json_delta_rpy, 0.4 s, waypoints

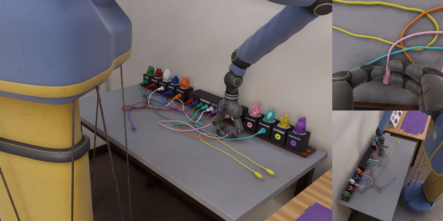R 533 -470 4, 0 0 -100, 47 88 0, 4, tips 0 -15 158, 15 9 159, -15 13 159. Base. Camera -837 -649 723, 86 30 -41, 34 -94 2

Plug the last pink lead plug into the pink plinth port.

{"arm": {"position": {"x": 1.7, "y": -0.6, "z": -1.8}, "rotation": {"roll": 0.0, "pitch": -0.1, "yaw": 0.0}, "grip": 0.14, "thumb": {"thumb_x": 0.0, "thumb_y": -7.1, "thumb_z": 0.6}, "index": {"index_x": 0.0, "index_y": 11.5, "index_z": 0.3}, "middle": {"middle_x": 0.0, "middle_y": 7.1, "middle_z": 0.6}}}
